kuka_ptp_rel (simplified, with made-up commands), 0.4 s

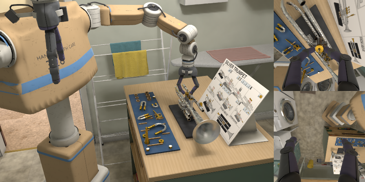R joints 163 27 -124 106 -84 61 27, 297 -259 569, 0 0 -100, -57 82 0, 126, tips 0 -74 146, 0 74 147. L joints 87 50 -116 63 -63 10 -69, 418 492 157, 0 1 -100, 100 7 0, 22, tips 0 20 145, 0 -19 146. Torso joints 717. Base. Camera 728 -716 784, -40 80 -44, 91 42 -6

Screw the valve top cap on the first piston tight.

R: PTP_REL {A1 -0.03, A2 0.04, A3 0.11, A4 0.13, A5 0.06, A6 -0.04, A7 0.20}
L: PTP_REL {A1 -4.43, A2 0.24, A3 9.43, A4 -3.22, A5 -4.78, A6 -3.66, A7 41.33}
L: GRIP(22.8)
